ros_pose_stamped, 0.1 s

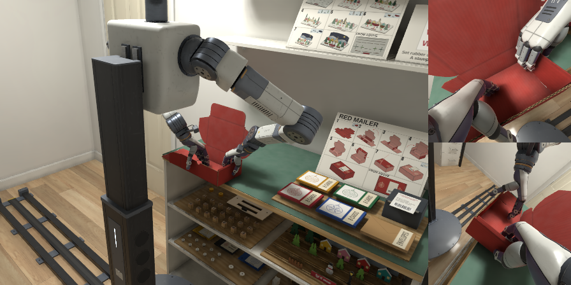R 349 -114 895, 0 -1 -100, -6 100 -1, 15, tips 16 43 122, 21 73 124, 4 74 124, -12 74 121, -27 73 110. L 293 43 892, -20 -26 -94, -98 7 19, 96, tips 15 12 123, 21 -105 124, 3 -106 125, -12 -106 122, -28 -104 102. Base. Camera -675 -896 1590, 69 60 -40, 67 -74 4
right_pose: {position: {x: 0.3490, y: -0.1141, z: 0.8954}, orientation: {x: -0.029, y: 1.000, z: -0.004, w: 0.001}}
right_gripper: {position: 0.0152}
right_thumb: {thumb_x: 0.0156, thumb_y: 0.0430, thumb_z: 0.1224}
right_index: {index_x: 0.0210, index_y: 0.0728, index_z: 0.1244}
right_middle: {middle_x: 0.0044, middle_y: 0.0737, middle_z: 0.1244}
right_ring: {ring_x: -0.0122, ring_y: 0.0744, ring_z: 0.1213}
right_little: {little_x: -0.0275, little_y: 0.0730, little_z: 0.1095}
left_pose: {position: {x: 0.2930, y: 0.0426, z: 0.8923}, orientation: {x: 0.683, y: -0.710, z: 0.025, w: 0.167}}
left_gripper: {position: 0.0960}
left_thumb: {thumb_x: 0.0154, thumb_y: 0.0119, thumb_z: 0.1227}
left_index: {index_x: 0.0212, index_y: -0.1055, index_z: 0.1238}
left_middle: {middle_x: 0.0034, middle_y: -0.1065, middle_z: 0.1251}
left_ring: {ring_x: -0.0125, ring_y: -0.1057, ring_z: 0.1217}
left_little: {little_x: -0.0281, little_y: -0.1044, little_z: 0.1022}
base: {forward: 0.0000, left: 0.0000, turn_left: 0.000}

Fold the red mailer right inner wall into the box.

right_pose: {position: {x: 0.3502, y: -0.1117, z: 0.8959}, orientation: {x: -0.029, y: 1.000, z: -0.002, w: 0.000}}
right_gripper: {position: 0.0000}
right_thumb: {thumb_x: 0.0196, thumb_y: 0.0720, thumb_z: 0.1054}
right_index: {index_x: 0.0200, index_y: 0.0568, index_z: 0.1204}
right_middle: {middle_x: 0.0044, middle_y: 0.0665, middle_z: 0.1222}
right_ring: {ring_x: -0.0122, ring_y: 0.0694, ring_z: 0.1203}
right_little: {little_x: -0.0276, little_y: 0.0739, little_z: 0.1095}
left_pose: {position: {x: 0.2917, y: 0.0447, z: 0.8837}, orientation: {x: 0.682, y: -0.708, z: 0.014, w: 0.182}}
left_thumb: {thumb_x: 0.0153, thumb_y: 0.0124, thumb_z: 0.1229}
left_index: {index_x: 0.0212, index_y: -0.1063, index_z: 0.1236}
left_middle: {middle_x: 0.0040, middle_y: -0.1063, middle_z: 0.1249}
left_ring: {ring_x: -0.0181, ring_y: -0.1117, ring_z: 0.1207}
base: {forward: 0.0000, left: 0.0001, turn_left: 0.000}
